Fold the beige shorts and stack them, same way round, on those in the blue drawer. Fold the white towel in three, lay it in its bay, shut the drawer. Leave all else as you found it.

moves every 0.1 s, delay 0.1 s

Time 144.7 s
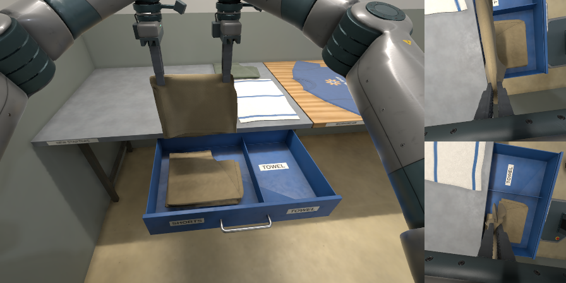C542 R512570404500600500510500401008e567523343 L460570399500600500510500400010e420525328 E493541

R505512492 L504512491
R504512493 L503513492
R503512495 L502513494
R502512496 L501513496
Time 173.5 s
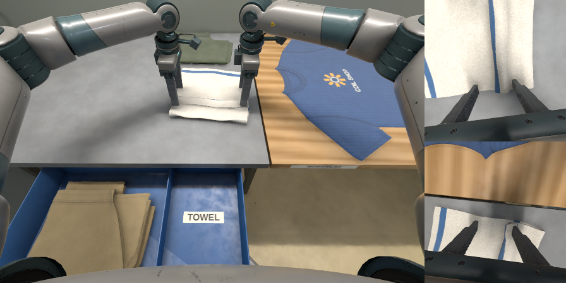C555 R529622388500600500493500400084e597550337 L469622389500600500493500400083e402554337 E500554

R491498487500501500500 L511498493
R488499484 L513500491
R488500483 L513500491
R489501486 L512501493e507499502
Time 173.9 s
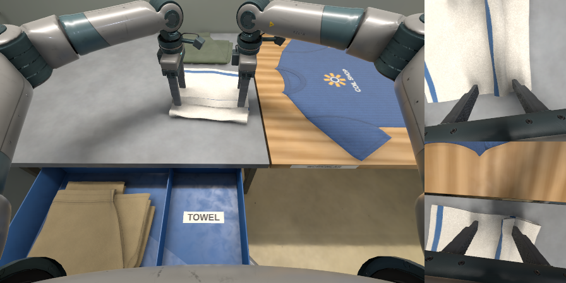C555 R526621385500600500491500400084e597549337 L473622388500600500491500400083e403554338 E500554

R492504490 L509503495
R495506495 L505506497
R497509497 L503508498
R498508499 L502507499
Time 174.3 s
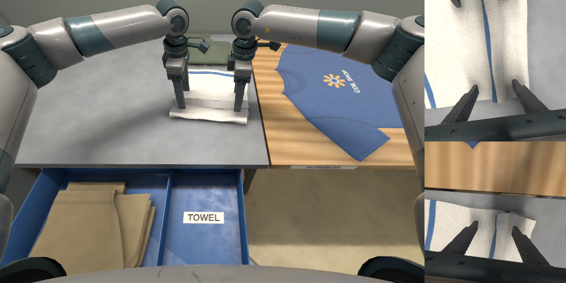C555 R524624382500600500491500400084e596551337 L476624386500600500491500400083e405555338 E500554

R499506500 L502504500
R500502501 L501502502
R501500504 L501500505
R501500507 L501500507
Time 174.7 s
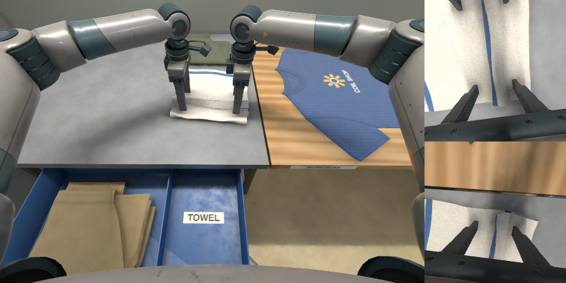C555 R523626382500600500491500400084e595552337 L476626386500600500491500400083e406556338 E500554

R501500510 L501500510
R502500512 L501500512
R502499514 L501499514
R502499515 L502499516501501500500
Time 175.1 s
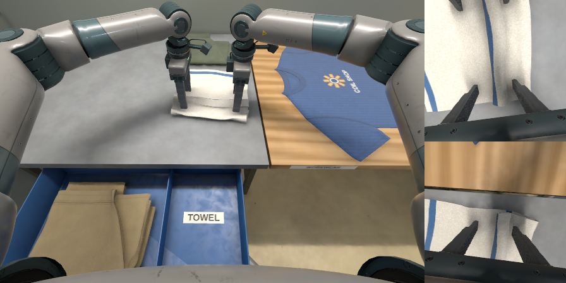C555 R523626385500600499491499400084e594552338 L477626389500600499491499400084e408556339 E500554

R502499516 L502499517
R502499516 L501499517
R502499517 L501499517
R501499516 L501499517
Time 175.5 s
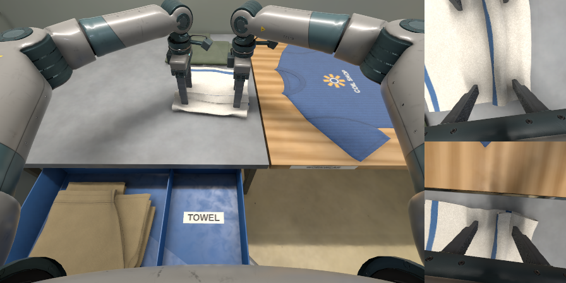C555 R524626390500600499491499400084e591552339 L477626395500600499491499400083e412556340 E500554

R501499516 L501499516
R501499515 L501499515
R501499514 L501499514
R501498513 L501499513
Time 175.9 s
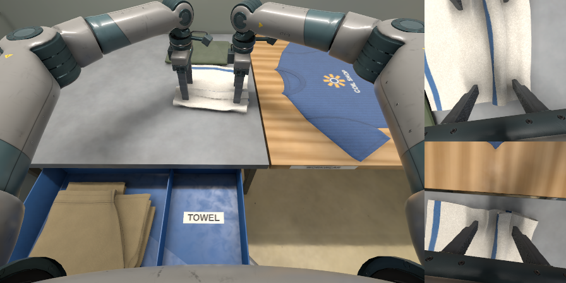C555 R525626396500600499491499400084e588553340 L478626400500600499490499400083e416556341 E500554

R501497512 L500498512
R501496511 L501496511
R501491509 L500491510
R502485508 L499485508
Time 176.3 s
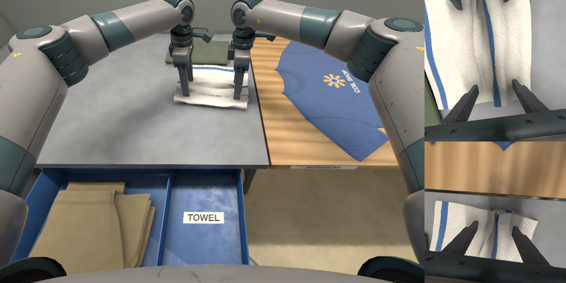C555 R525626400500600499491499400084e585552340 L478626405500600499490500400083e420556342 E500554

R502478507 L499478507
R503474506 L499473506
R503475505 L499474505
R502479503 L498478503
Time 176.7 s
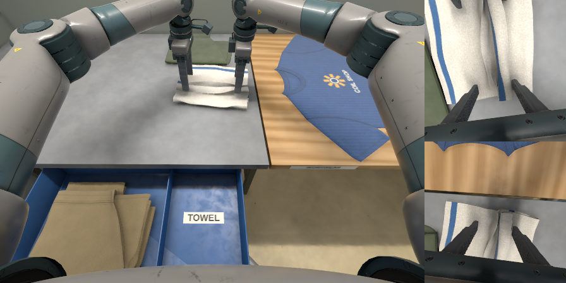C556 R526620403500600500491500400084e584549340 L478620408500600500490500400083e422553342 E500554

R501486502 L499486501
hold
hold
hold
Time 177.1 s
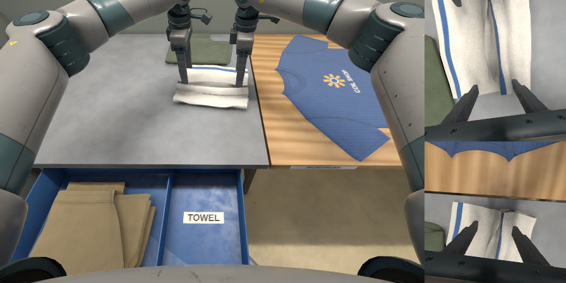C555 R526615404500600500491500400084e583547341 L477614409500600500490500400083e423550343 E500554

hold
R500500495500500500497 L499500495500500500497
R500501490 L499501491500500500496
R500503482500500500497 L498503484500500500497
R500504475 L498505478
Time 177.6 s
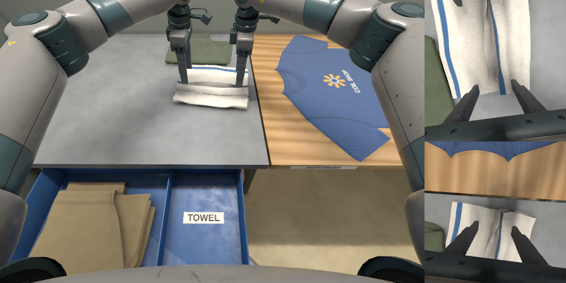C556 R526615403500600500491500400081e584547340 L477615408500600500491500400079e422550342 E500554

R500506469500500500497 L497506472500500500497
R499508466 L496508469
R499509466500500500497 L496509469500500500497
R499510467 L497510470
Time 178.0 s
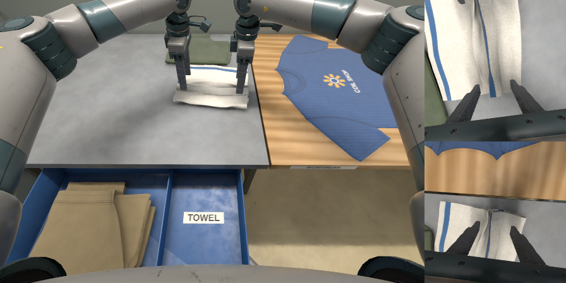C555 R526617395500600500491500400075e591548339 L476617400500600501491501400074e414552341 E500554

R500509472500500500497 L498510475499500500497
R500510478 L499509479
R500510485499500500497 L499510486499500500497
R500511490 L499511490e497504499
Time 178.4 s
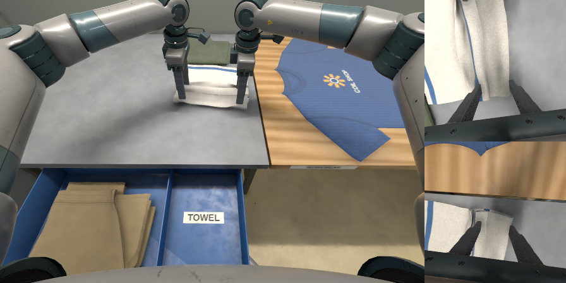C555 R526620385500600501491501400069e596549337 L475620392500600501491500400068e408555339 E500554

R500512493499500500497 L499512494500500500497e500505500
R500512495 L500512496
R500510496500500500497 L500510497500500500497
R500508497 L500509497
